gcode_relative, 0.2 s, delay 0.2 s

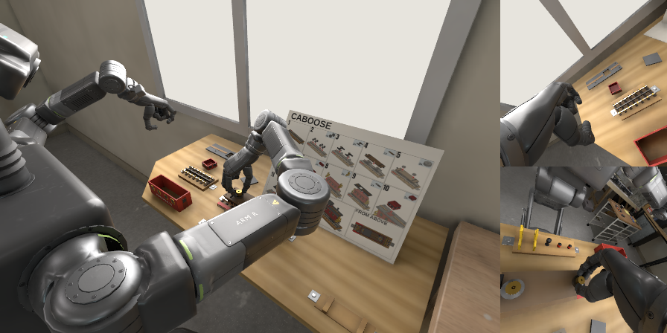R 463 -13 75, -1 0 -100, -83 55 1, 15, tips 15 31 125, 24 61 126, 6 61 126, -10 41 66, -21 39 60. L 449 328 197, 0 0 -100, -100 0 0, 23, tips 17 -20 106, 17 -74 107, 6 -44 74, -10 -40 66, -21 -39 59. Base. Camera 26 -451 586, 62 55 -56, 65 -76 -3

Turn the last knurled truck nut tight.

T1 G91 G1 X0.0 Y0.0 Z0.0 A0.0 B0.0 C0.0 S0.0
T1 M100 (thumb) 0.1 5.5 -0.7
T1 M100 (index) -0.8 1.2 -0.7
T1 M100 (middle) 0.1 2.5 -0.3
T2 G91 G1 X0.0 Y0.0 Z0.0 A0.0 B0.0 C0.0 S23.6
